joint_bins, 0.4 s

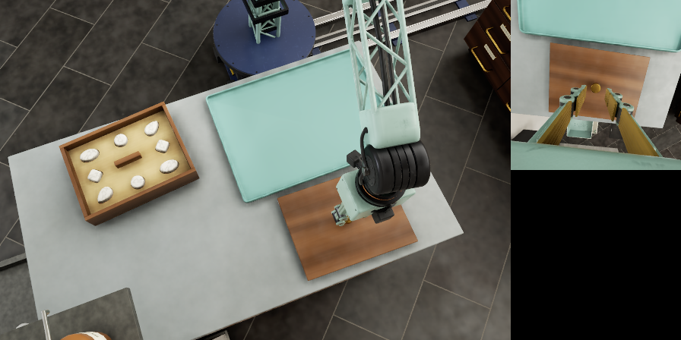R joints 10 63 52 0 65 -8, 1059 -183 92, 0 0 -100, 3 100 0, 50. Torso joints 155. Camera 1200 -471 1083, -31 10 -94, 35 94 -2

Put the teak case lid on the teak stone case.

128 129 129 128 126 128 72 128
